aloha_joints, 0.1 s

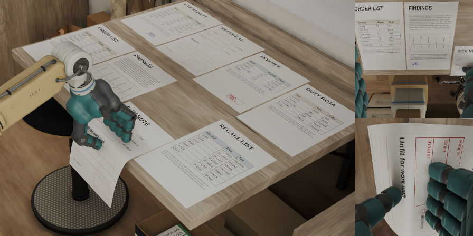R joints -2 19 110 18 -86 5, 449 -335 774, 33 1 -94, 94 0 33, 39, tips 0 -33 180, 43 32 183, 14 32 183, -14 32 183, -43 32 183. L joints 79 -8 44 12 -116 120, 638 -49 1089, 0 0 -100, 0 -100 0, 156, tips 0 97 180, 43 -93 183, 14 -93 183, -14 -93 183, -43 -93 183. Torso joints 561. Camera -189 -1362 1728, 52 61 -60, 79 -62 5
[1.381, -0.137, 0.763, 0.209, -2.017, 2.102, 1.00, 0.000, 0.097, 0.180, 0.043, -0.093, 0.183, 0.014, -0.093, 0.183, -0.014, -0.093, 0.183, -0.043, -0.093, 0.183, -0.042, 0.326, 1.912, 0.309, -1.506, 0.091, 0.25, 0.000, -0.033, 0.180, 0.043, 0.032, 0.183, 0.014, 0.032, 0.183, -0.014, 0.032, 0.183, -0.043, 0.032, 0.183, 0.561]

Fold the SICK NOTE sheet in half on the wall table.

[1.381, -0.137, 0.765, 0.208, -2.017, 2.102, 1.00, 0.000, 0.097, 0.180, 0.043, -0.093, 0.183, 0.014, -0.093, 0.183, -0.014, -0.093, 0.183, -0.043, -0.093, 0.183, -0.138, 0.303, 1.950, 0.277, -1.317, 0.068, 0.24, 0.000, -0.031, 0.179, 0.043, 0.032, 0.184, 0.014, 0.033, 0.183, -0.014, 0.033, 0.183, -0.043, 0.032, 0.184, 0.561]
